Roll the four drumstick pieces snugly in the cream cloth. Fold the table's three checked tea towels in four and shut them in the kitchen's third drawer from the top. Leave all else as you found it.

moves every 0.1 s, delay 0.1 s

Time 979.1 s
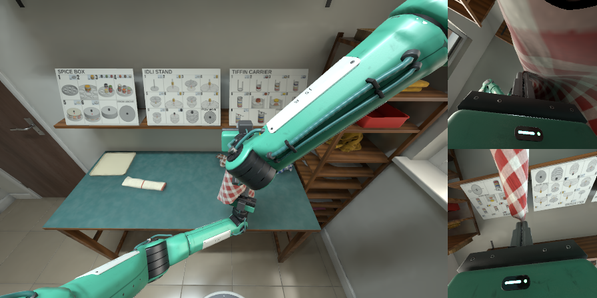C543 R511572351502526597400500502002e573489298 L524640351518414547407500536002e441649283 E500542

hold
hold
hold
hold
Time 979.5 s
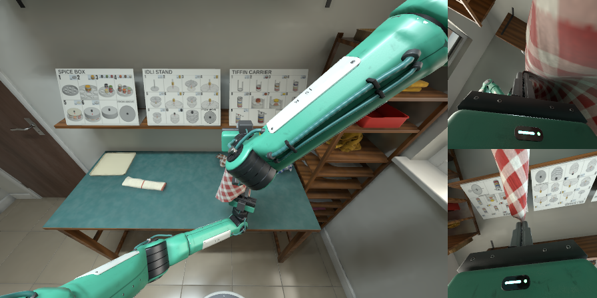C543 R511572351502525597400500502002e573489298 L524640351518414547407500536002e441649283 E500542

hold
hold
hold
hold
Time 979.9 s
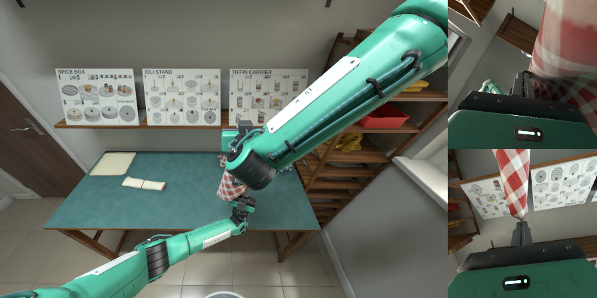C543 R511572351502525597400500502002e573489298 L524640351518413547407500536002e441649283 E500542

hold
hold
hold
hold
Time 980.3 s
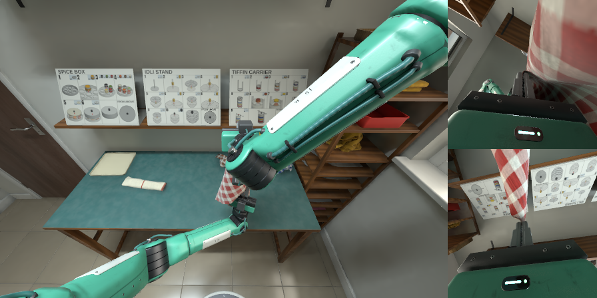C543 R511572351502525597400500502002e573489298 L524640351518414547407500536002e441649283 E500542

hold
hold
hold
hold
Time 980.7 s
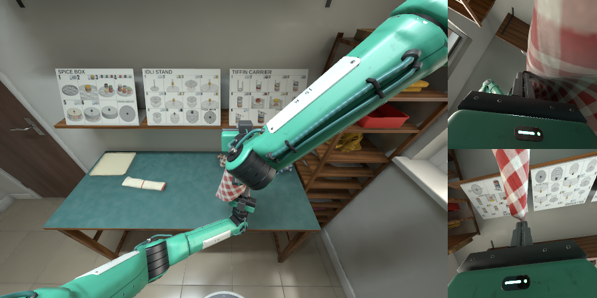C543 R511572351502525597400500502002e573489298 L524640351518414547407500536002e441649283 E500542

hold
hold
hold
hold
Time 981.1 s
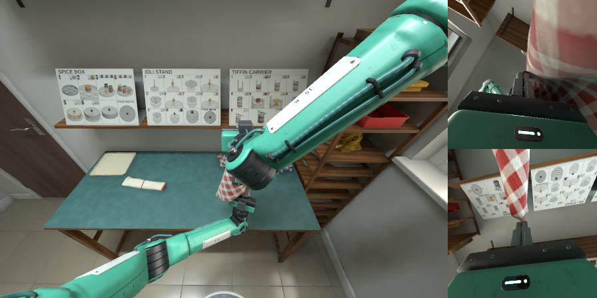C543 R511572351502525597400500502002e573489298 L524640351518414547407500536002e441649283 E500542

hold
hold
hold
hold
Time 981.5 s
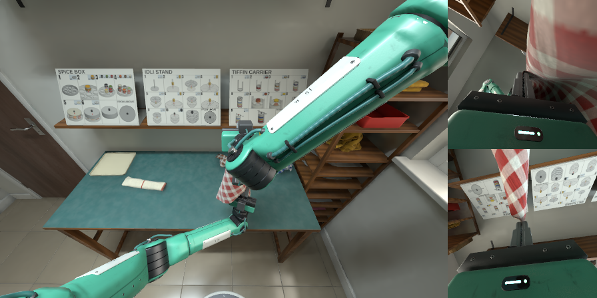C543 R511572351502525597400500502002e573489298 L524640351518414547407500536002e441649283 E500542

hold
hold
hold
hold
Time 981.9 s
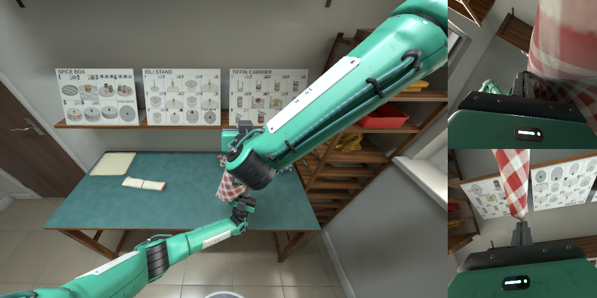C543 R511572351502525597400500502002e573489298 L524640351518414547407500536002e441649283 E500542

hold
hold
hold
hold
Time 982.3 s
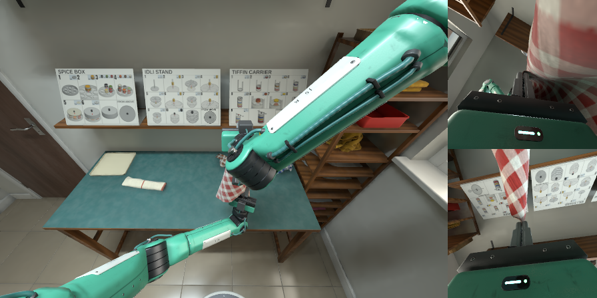C543 R511572351502525597400500502002e573489298 L524640351518414547407500536002e441649283 E500542

hold
hold
hold
hold
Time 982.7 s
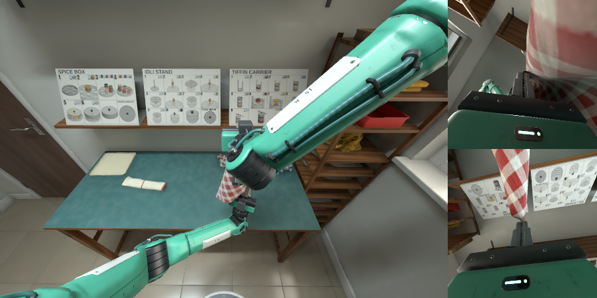C543 R511572351502525597400500502002e573489298 L524640351518414547407500536002e441649283 E500542

hold
hold
hold
hold
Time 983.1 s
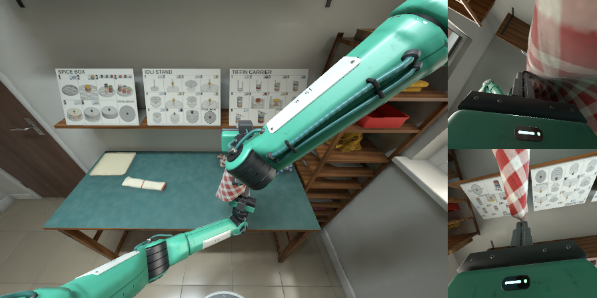C543 R511572351502525597400500502002e573489298 L524640351518414547407500536002e441649283 E500542

hold
hold
hold
hold
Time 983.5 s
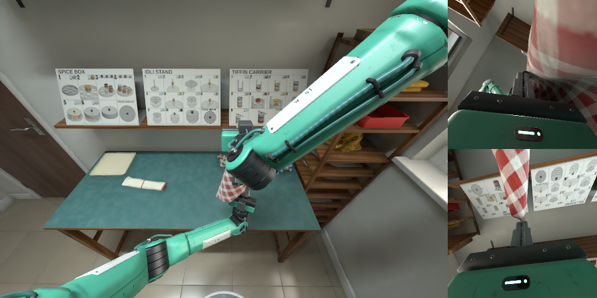C543 R511572351502525597400500502002e573489298 L524640351518414547407500536002e441649283 E500542

hold
hold
hold
R503502499497501502500 L492498499492500501500
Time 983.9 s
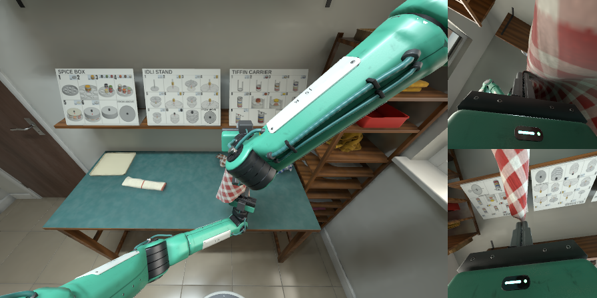C543 R511572351502526597400500502002e573489298 L524640351518414548407500536002e441649283 E500542

R506506500493501504500 L484498500484501501500
R507507500491501504500 L479498499481502501500
R508507499491501504500 L480498499481501501500
R508507500491501505500 L480498499481501502500
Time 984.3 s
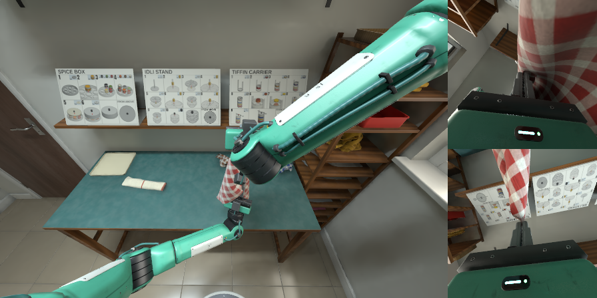C543 R514574352502536593400495504002e581491298 L517639352521429567407507536002e426652275 E500542

R508508501491502505500e519505499 L481498500482501502500
R508508501491502504500e517504498 L480498500482501501500
R508507500491502504500e518505498 L480498500481501500500
R507506500491502505500e518506498 L482497500481501498500
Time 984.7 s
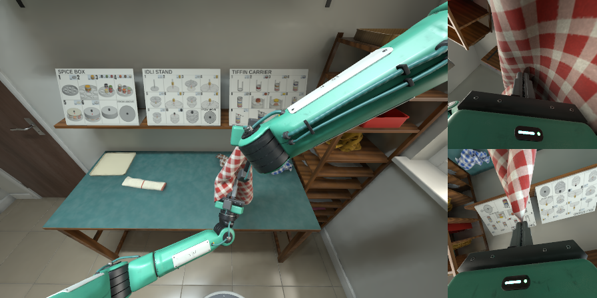C543 R518578352502549587401489508002e589492297 L509639353523450584407515535002e413654266 E500542

R506505499492503506500 L485496500483501496500
R506504499492504506500 L486496500483501495500
R506504500492505505500 L486496500483501494500
R505504500493504505500 L485496500483501494500
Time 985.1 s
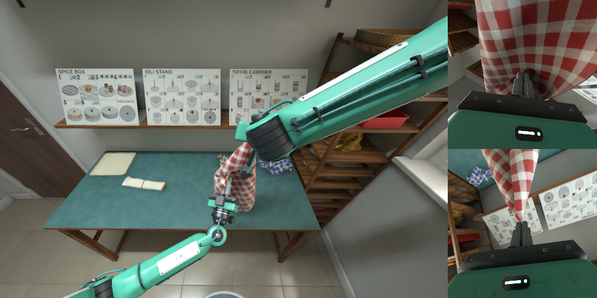C543 R520580353502559581403482515002e595495296 L503638353523472593409529531002e408656258 E500542

R505504500493504505500 L485496500483501494500
R505505500492504505500 L485496500483501494500
R505505500492505505500 L486496500482501494500
R505505500492505506500e509504499 L485496500482501494500
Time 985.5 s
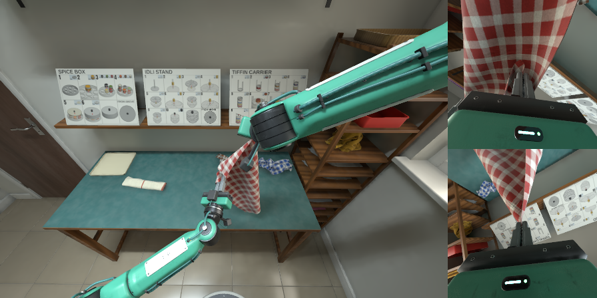C543 R523583354502568573406477524002e600497296 L496636354523495597413544523002e405656254 E500542

R505504500493504506500 L485495500482501494500
R505504500493504505500 L486496500483502494500e484490515
R506504499492504505500 L486496500483501494500
R505504500492506505500 L488493500483501492500
